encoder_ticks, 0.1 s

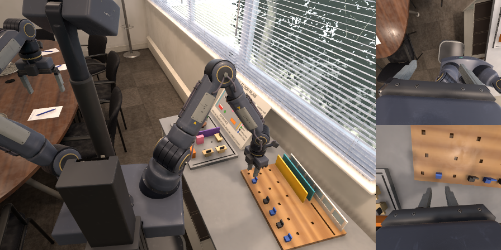R joints 35 27 -54 111 34 36 -37, 132 -564 112, 0 0 -100, -94 -33 0, 33. L joints -35 -13 -12 90 -22 110 17, 277 270 513, 0 0 -100, 0 -100 0, 110. Torso joints 545. Base. Camera -568 -225 958, 79 -5 -62, -8 -100 -2
2451,2352,1434,3313,2433,2454,1631,33,1654,1897,1915,3069,1793,3302,2240,110,545,0,0,2048

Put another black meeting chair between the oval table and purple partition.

2584,2363,1450,3277,2475,2489,1594,34,1654,1897,1915,3069,1792,3302,2240,110,544,0,0,2048
